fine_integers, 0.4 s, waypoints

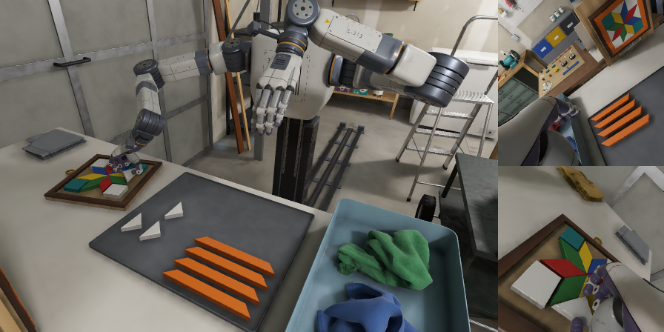R 514 -400 44, 0 0 -100, 30 -95 0, 20, tips 17 23 107, 17 71 108, 7 45 63, -10 43 56, -22 42 51. L 526 113 359, 0 0 -100, -100 0 0, 96, tips 15 12 123, 21 -106 124, 4 -106 125, -13 -107 122, -28 -104 102. Base. Camera 1102 347 608, -77 -37 -52, -45 89 3
51433,-40034,4363,-31027,-4806,-31,2048,1678,2259,10692,1682,7096,10767,651,4519,6301,-994,4310,5605,-2215,4182,5100,52553,11277,35924,22206,-22212,-2,9600,1508,1199,12309,2108,-10565,12424,400,-10619,12530,-1252,-10690,12154,-2813,-10438,10222,0,0,0

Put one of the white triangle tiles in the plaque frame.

51389,-40120,4163,-31034,-4547,-26,473,1684,2562,10580,1685,6799,10667,651,4419,6602,-994,4210,5905,-2101,4046,5367,52531,11265,35940,22204,-22215,2,9600,1508,1199,12309,2108,-10565,12424,400,-10619,12530,-1252,-10690,12154,-2812,-10438,10222,7,1,0
